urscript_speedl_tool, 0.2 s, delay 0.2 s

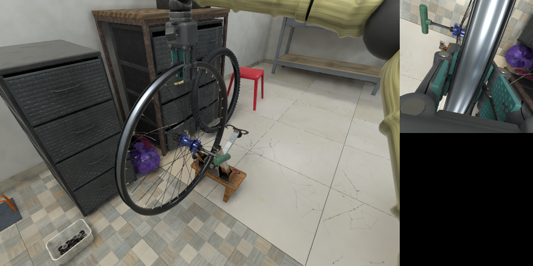R -51 201 617, 2 100 -1, -81 2 58, 29. Base. Head -1 35. Camera 1039, 0 58 81, 100 0 0

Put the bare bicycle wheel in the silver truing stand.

speedl(in_tool([-0.134, 0.001, 0.012, 0.00, 0.00, 0.00]), a=5)
rq_move(255)
set_base([0.000, 0.000, 0.00])
set_head([0.00, 0.00])
